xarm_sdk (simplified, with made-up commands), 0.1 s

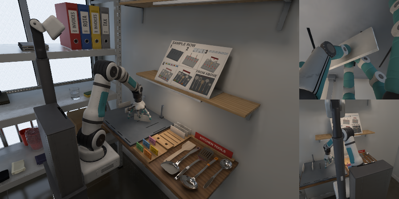R 550 204 68, 18 2 -98, 75 64 15, 2, tips 0 -9 145, 90 -29 145, 6 7 147, -6 7 146, -90 -29 145. Base. Camera -200 -707 748, 62 67 -41, 75 -66 6
arm.set_servo_cartesian([549.6, 203.9, 68.4, 171.6, 5.8, 129.8])
arm.set_gripper_position(10)
arm.move_thumb(0.0, -8.7, 145.5)
arm.move_index(89.6, -29.2, 144.6)
arm.move_middle(5.9, 6.8, 147.0)
arm.move_ring(-5.9, 7.0, 146.2)
arm.move_little(-89.7, -29.2, 145.0)
base.move(0.0, 0.0, 0.0)

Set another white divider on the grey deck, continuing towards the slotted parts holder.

arm.set_servo_cartesian([559.8, 232.0, 67.3, 172.3, 5.7, 142.6])
arm.set_gripper_position(0)
arm.move_thumb(0.0, 4.5, 136.9)
arm.move_index(89.3, -29.1, 144.7)
arm.move_middle(-3.2, -3.7, 138.5)
arm.move_ring(3.3, -4.8, 136.9)
arm.move_little(-89.4, -29.1, 145.1)
base.move(0.1, -0.1, 0.0)
